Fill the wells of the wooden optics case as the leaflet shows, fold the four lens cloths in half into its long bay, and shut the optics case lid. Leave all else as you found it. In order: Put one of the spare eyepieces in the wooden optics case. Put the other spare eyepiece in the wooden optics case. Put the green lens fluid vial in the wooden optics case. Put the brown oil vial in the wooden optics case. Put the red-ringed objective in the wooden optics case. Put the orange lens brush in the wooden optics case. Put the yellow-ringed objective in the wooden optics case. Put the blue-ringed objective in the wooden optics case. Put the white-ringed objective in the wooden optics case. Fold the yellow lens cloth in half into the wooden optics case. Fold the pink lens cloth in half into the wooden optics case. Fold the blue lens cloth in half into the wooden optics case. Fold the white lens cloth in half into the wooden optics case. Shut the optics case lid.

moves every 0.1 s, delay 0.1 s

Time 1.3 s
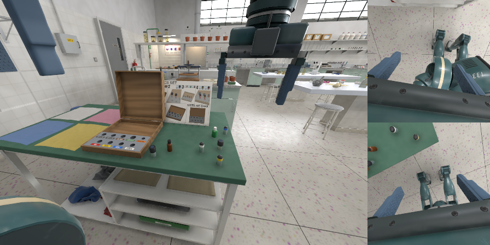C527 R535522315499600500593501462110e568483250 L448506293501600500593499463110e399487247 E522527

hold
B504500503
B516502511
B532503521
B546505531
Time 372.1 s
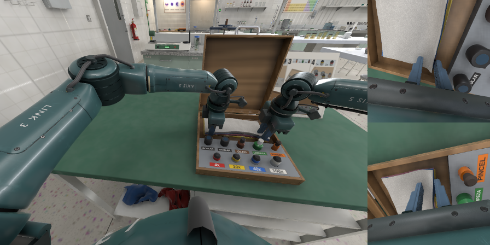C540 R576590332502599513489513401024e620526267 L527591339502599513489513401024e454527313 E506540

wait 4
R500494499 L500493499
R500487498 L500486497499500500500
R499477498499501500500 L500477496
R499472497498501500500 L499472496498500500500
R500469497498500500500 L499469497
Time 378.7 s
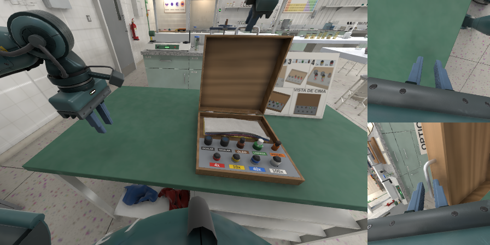C540 R558507390508571570492570429019e577500288 L443562314501600508489508401024e377526278 E506540

R501504504
R500504504
R501504503
R500503503
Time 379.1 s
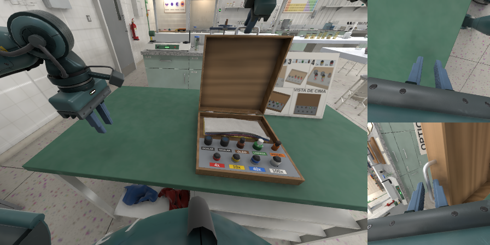C540 R558508392508571570492570429019e576501289 L443562314501600508489508401024e377526278 E506540

hold
hold
hold
R500500500500500500497
hold
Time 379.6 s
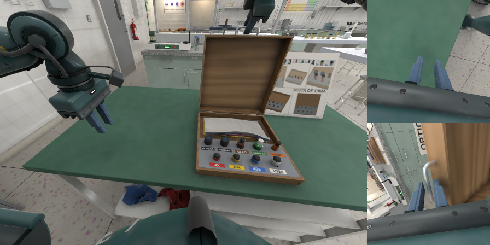C540 R558509392508571570492570429018e575502290 L443562314501600508489508401024e377526278 E506540

hold
R500500500500500500497
hold
R500500500500500500497
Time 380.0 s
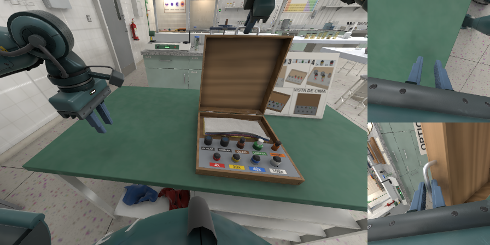C540 R558509392508571570492570429013e575502290 L443562314501600508489508401024e377526278 E506540

hold
R500500500500500500497
hold
hold
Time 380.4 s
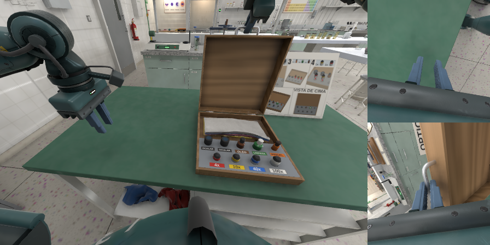C540 R558509392508571570491570429008e575502290 L443562314501600508489508401024e377526278 E506540

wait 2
R500499500
R500499499
R500498497
R500497494
R500497493
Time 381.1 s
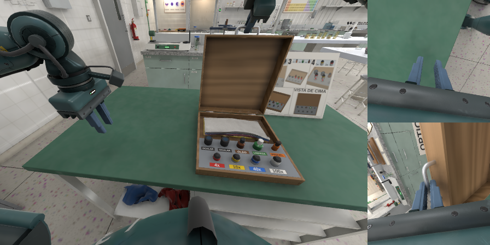C540 R558509391508571570491570429008e577501289 L443562314501600508489508401024e377526277 E506540

R500497493500499499500
R500497494
R500497494
R500497493
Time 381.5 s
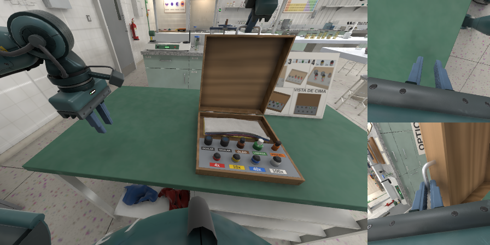C540 R558508389508571570492570429008e579500287 L443562314501600508489508401024e377526277 E506540

R500497493
R500497493
R500496493
R500497493
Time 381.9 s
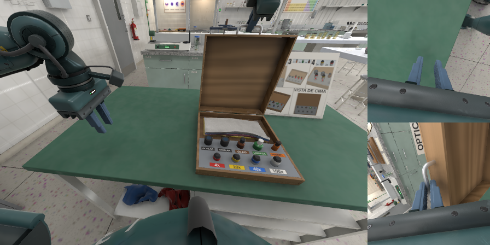C540 R558508386508571570492570429008e582500286 L443562314501600508489508401024e377526277 E506540

R500497493
R500497493
R500497493
R500497493
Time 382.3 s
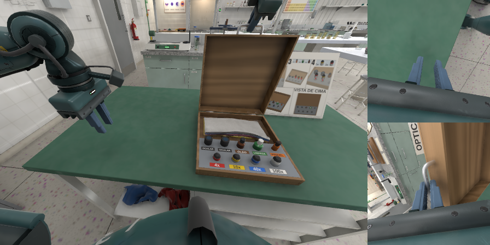C540 R557507384508571570492570429008e583499285 L443562314501600508489508401024e377526277 E506540

R500497493
R500497493
R500497494
R500497495
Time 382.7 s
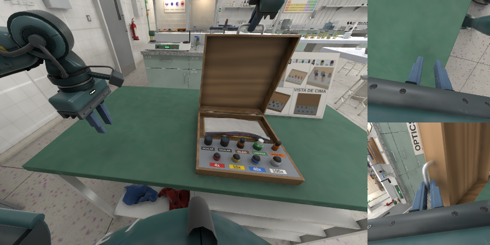C540 R557507381508571570492570429008e586499283 L443562314501600508489508401024e377526277 E506540

R500497496
hold
hold
R501498498
R501498496
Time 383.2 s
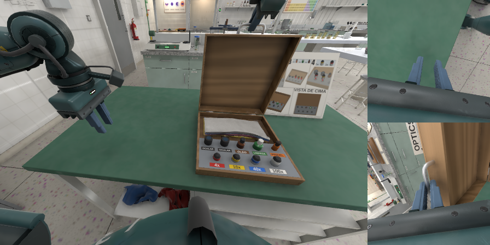C540 R557507380508572569492570429008e586498283 L443562314501600508489508401024e377526277 E506540

R500498493
R500498489
R500498485501499499500
R500498484
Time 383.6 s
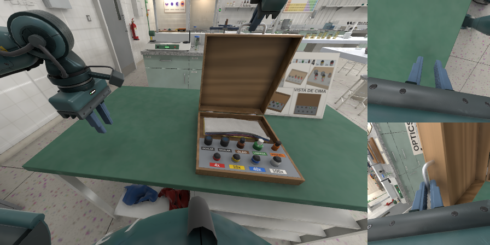C540 R557506377508571570492570429008e589498280 L443562314501600508489508401024e377526277 E506540

R500499484
R500499485
R500500484
R500500484
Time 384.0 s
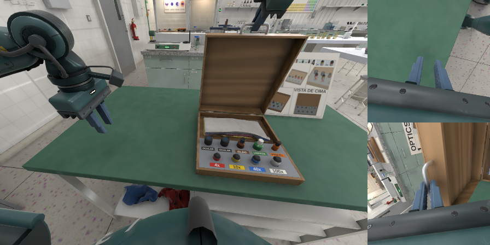C540 R556506371507571571493571430008e594497277 L443562314501600508489508401024e377526277 E506540

R500501484
R501501485
R501501485
R501501485
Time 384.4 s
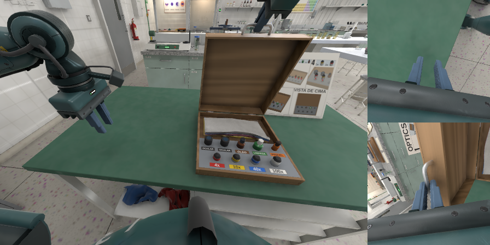C540 R555506365507570571493571430008e597497274 L443562314501600508489508401024e377526277 E506540

R501502484
R501502484e507497490
R501502484
R501503485
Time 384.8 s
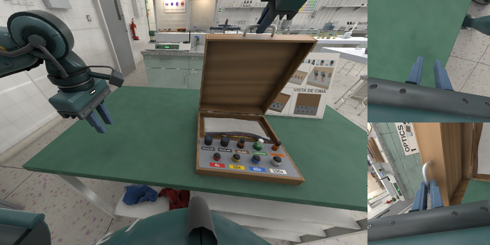C540 R555507359507570571493571430008e600496270 L443562314501600508489508401024e377526277 E506540

R501503484
R501504484
R501504485
R501504485
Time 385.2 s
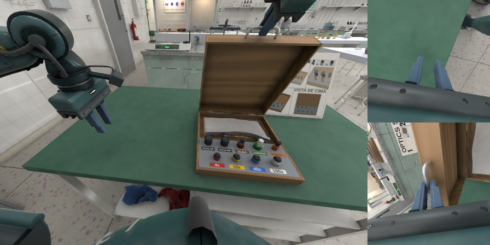C540 R554508354507570571493571430008e602496268 L443562314501600508489508401024e377526277 E506540

R501504485
R501505485
R501505485
R501505487
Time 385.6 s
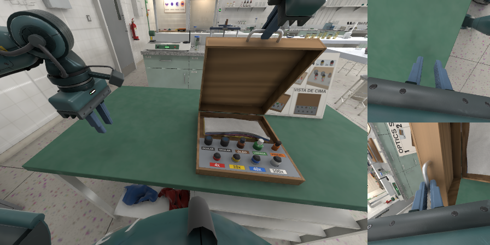C540 R553509347507570571493571430008e606496265 L443562314501600508489508401024e377526277 E506540

R501504489
R502504492
R502503494
hold
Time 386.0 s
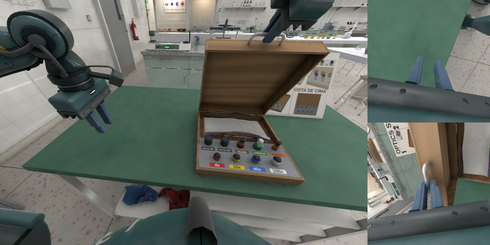C540 R553511343507570571493571430008e607497264 L443562314501600508489508401024e377526277 E506540

hold
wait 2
R503501501 B499500500
R503501502 B497500500
R503501504 B496500500
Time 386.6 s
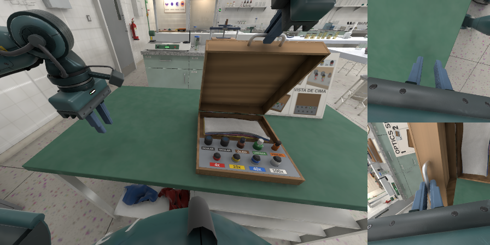C540 R553511343507570571493571430008e607497264 L443562314501600508489508401024e377526277 E506540

R503501505 B495500500
R503501507 B493500500
R503501508 B492500500
R503502509 B491500500
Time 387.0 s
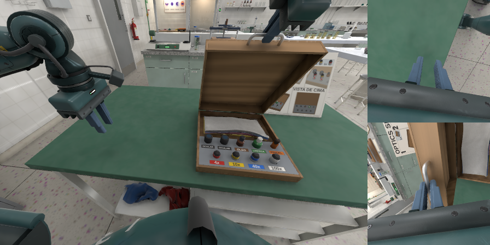C540 R553511346507570571493571430008e606497265 L443562314501600508489508401024e377526277 E506540

R503501511 B490500500
R504501512 B488500500
R504502513 B487500500
R504502513e495499504 B486500500
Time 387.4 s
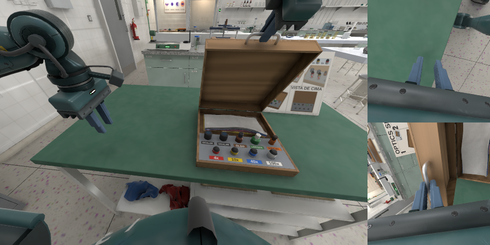C540 R554511351507570571493571430008e604497267 L443562314501600508489508401024e377526277 E506540

R504502514e494498505 B486500500
R504501515 B485500500
R504501517 B484500500
R504501517 B484500500
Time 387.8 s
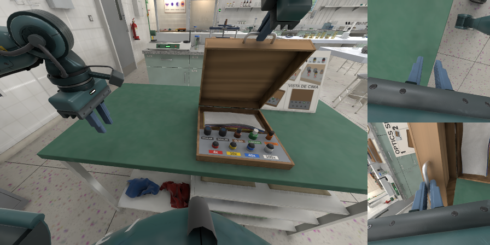C540 R554511357507571570493571430008e602497270 L443562314501600508489508401024e377526277 E506540

R504501517 B483500500
R504502518 B483500500
R504502518 B482500500
R504502518 B483500500
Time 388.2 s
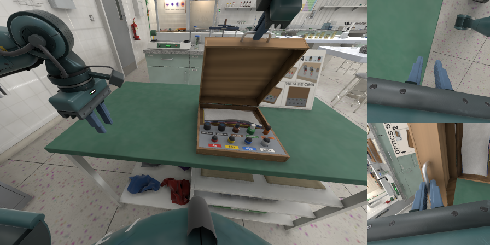C540 R555511364507570571493571430008e599498274 L443562314501600508489508401024e377526278 E506540

R504502518 B483500500
R504502518 B483500500
R504502518 B482500500
R504502518 B483500501
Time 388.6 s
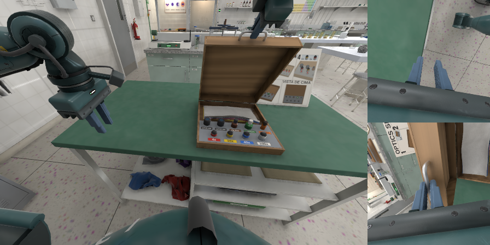C540 R556511371507570571492571430008e595499277 L443562314501600508489508401024e377526277 E506540

R504502517 B483500501
R503502517 B484500500
R502502516 B485500500
R502502515 B486500500
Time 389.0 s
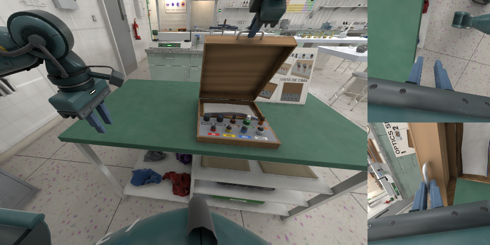C540 R557511378507570571492571430008e592500281 L443562314501600508489508401024e377526278 E506540

R502502514 B486500500
R502502513 B487500500
R502502512 B488500500
R502502512 B490500500
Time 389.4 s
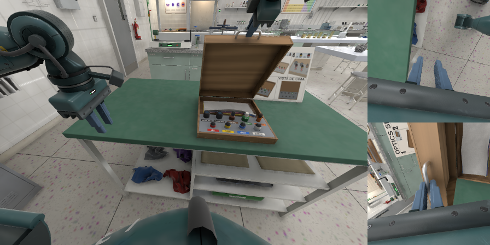C540 R557511384507571570492571430008e587501284 L443562314501600508489508401024e377526278 E506540

R502502511 B491500500
R502502509 B492500500
R502502508 B492500500
R501502506 B494500500
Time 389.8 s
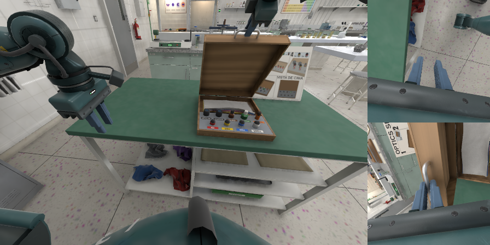C540 R558511387507570571492571430008e583501287 L443562314501600508489508401024e377526278 E506540

R501502505 B496500500
R501502504 B497500500
hold
R501502501
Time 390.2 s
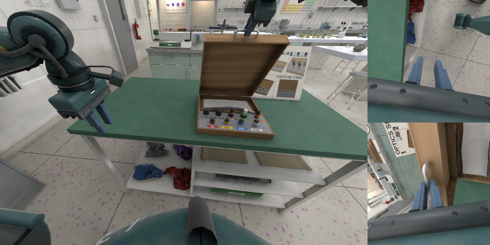C540 R558511389508570571492571430008e582502287 L443562314501600508489508401024e377526278 E506540

hold
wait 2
R500501497500500500500
R500503494
R499505489
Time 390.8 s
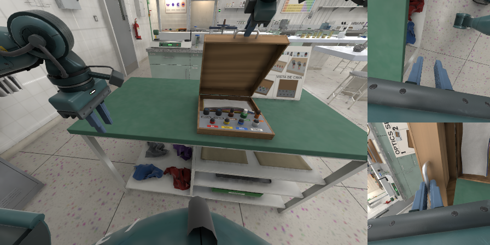C540 R558511387507570571492571430008e584502286 L443562314501600508489508401024e377526278 E506540

R499507487499500499500
R499509486
R499509486
R499510486
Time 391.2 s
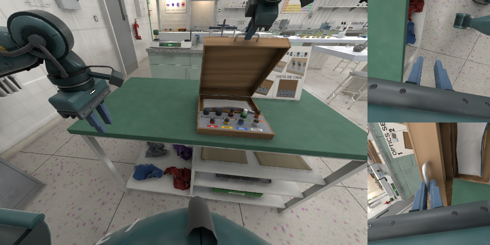C540 R557514382508571570492571430008e589501283 L443562314501600508489508401024e377526278 E506540

R499510486
R499510486
R499510487
R499510487
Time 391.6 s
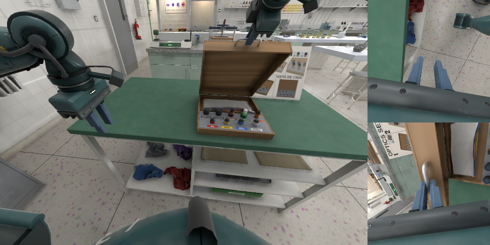C540 R556517376508571570492571430008e595502280 L443562314501600508489508401024e377526278 E506540

R499511487
R499511487
R499511488
R499511488
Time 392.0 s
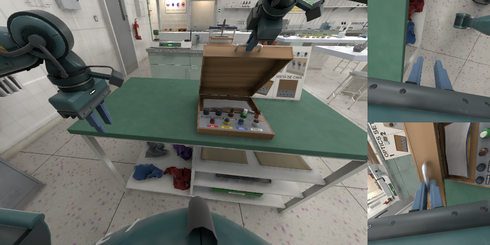C540 R555521370508571570492571430008e599502277 L443562314501600508489508401024e377526278 E506540

R499511488
R499511488
R500512488
R500512488
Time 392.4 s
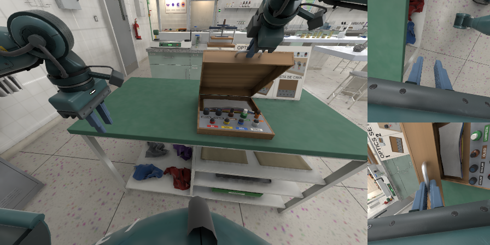C540 R555525364508571570492571430008e603504275 L443562314501600508489508401024e377526278 E506540

R500512489
R500512489
R500512489
R500512489
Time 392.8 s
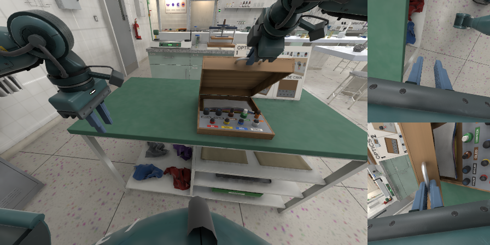C540 R554529359508571570492571430008e606505273 L443562314501600508489508401024e377526278 E506540

R500512489499500500500
R500513490e505501495
R500513490e505501495
R500513490e505502496
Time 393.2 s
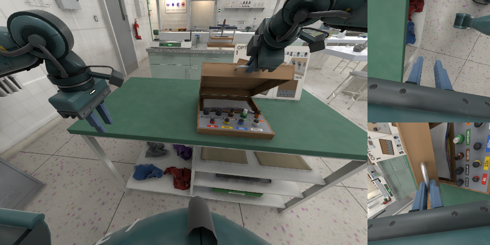C540 R554534354507571570491570429008e608506271 L443562314501600508489508401024e377526278 E506540

R500513491e505503497
R500512491
R501510493
R501507496
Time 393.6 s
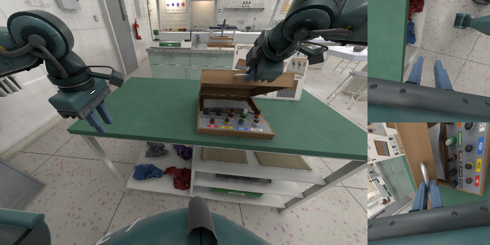C540 R553539351507571570491570429008e610507269 L443562314501600508489508401024e377526278 E506540

R501505497
hold
hold
hold
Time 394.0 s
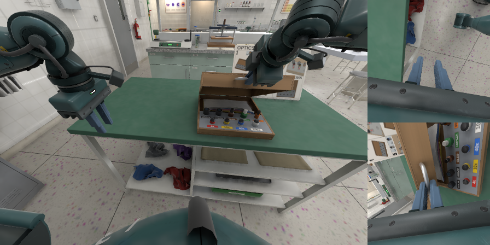C540 R553541350507571570491570429008e611508269 L443562314501600508489508401024e377526278 E506540

R501502499
R501505497
R501509495
R501512494
R502513493500500498500
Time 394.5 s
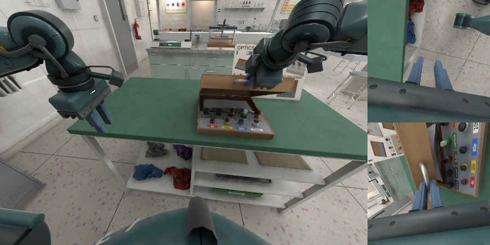C540 R553543348507571570491570429008e612509269 L443562314501600508489508401024e377526278 E506540

R502514493
R502514494500500499500
R501514494
R501514494
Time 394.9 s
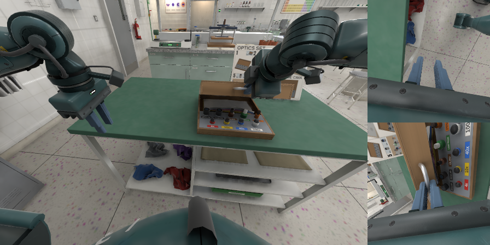C540 R553549345508571570492570429008e613511268 L443562314501600508489508401024e377526278 E506540

R502514494
R502514494
R502514494
R502514494e501502499
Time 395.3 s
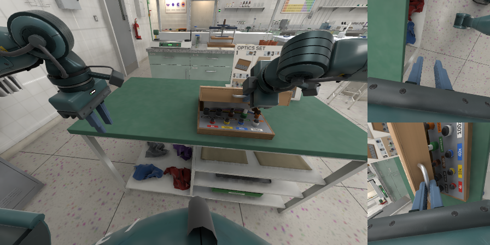C540 R552554342508571570492570429008e615513268 L443562314501600508489508401024e377526278 E506540

R501514495e501502500
R501514495e501503501
R502514495e502505501
R502515495e502505501
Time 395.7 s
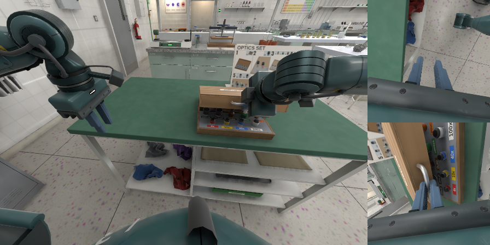C540 R552560339508571570492570429008e615514268 L443562314501600508489508401024e377526278 E506540

R502515495e501505501
R502514496e501505502
R501514496e501505502
R501514496e500505503
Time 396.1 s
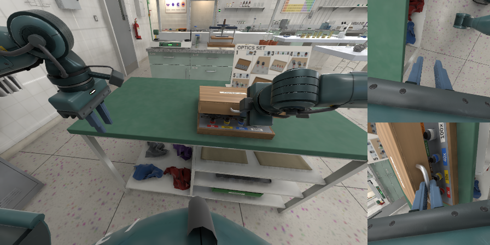C540 R552566337508571570492570429008e616517269 L443562314501600508489508401024e377526277 E506540

R501515496e500506503
R501515497e501505503
R502514497e500505503
R502513497e501505502
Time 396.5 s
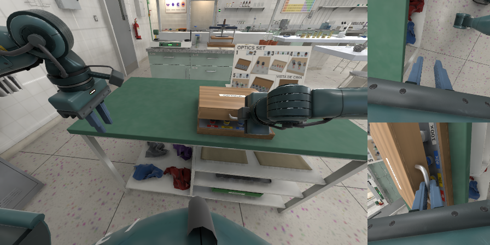C540 R552573335508571570492570429008e616519270 L443562314501600508489508401024e377526278 E506540

R501511498e501504502
R501508498e500503502
R501505499e501501501
hold
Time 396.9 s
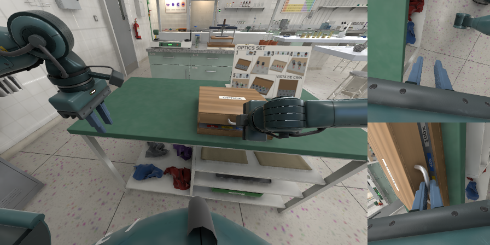C540 R552577334508571570492571430008e616521271 L443562314501600508489508401024e377526277 E506540

hold
R502500500
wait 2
R501500500
R501501500
R501502499
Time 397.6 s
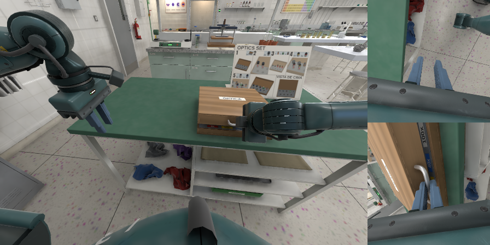C540 R552578334508571570492570429008e616521271 L443562314501600508489508401024e377526277 E506540

R501502499
R501502499
R501501499
R501501499
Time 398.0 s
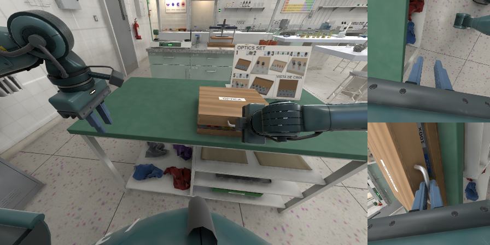C540 R552579334508571570492570429008e616522271 L443562314501600508489508401024e377526277 E506540

R501501499
R501502499
R501502499
R501502499
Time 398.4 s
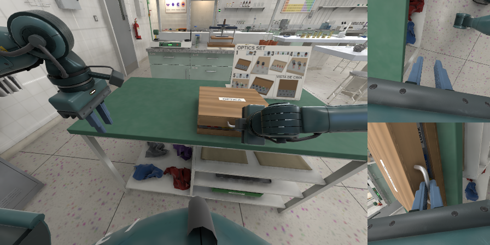C540 R552580334508571570492571430008e616522272 L443562314501600508489508401024e377526277 E506540

R501502499
R501502498
R501502498
hold
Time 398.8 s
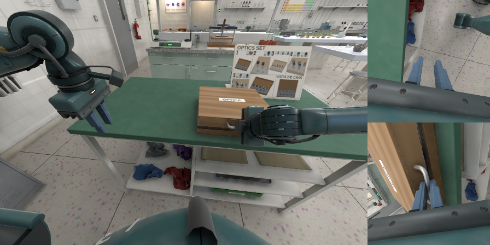C540 R552581334508571570492571430008e616523272 L443562314501600508489508401024e377526277 E506540

R501501499
R501502498
R501502498
R501502498
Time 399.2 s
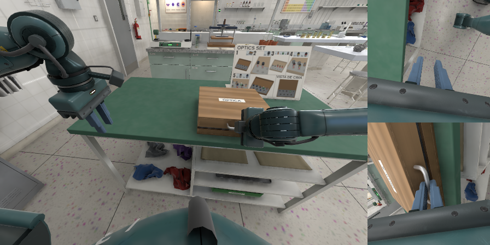C540 R552582334508571570492571430008e616523272 L443562314501600508489508401024e377526277 E506540

R501502498
R501502498
R501502498
R501502498
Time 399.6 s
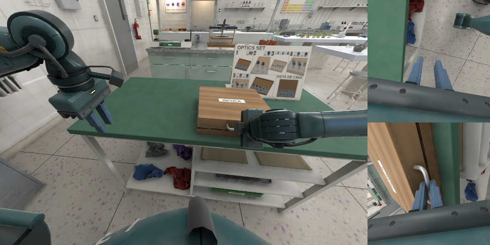C540 R552583334508571570492571430008e616524272 L443562314501600508489508401024e377526277 E506540

R501502498
R501502498
R501502498
R501502498
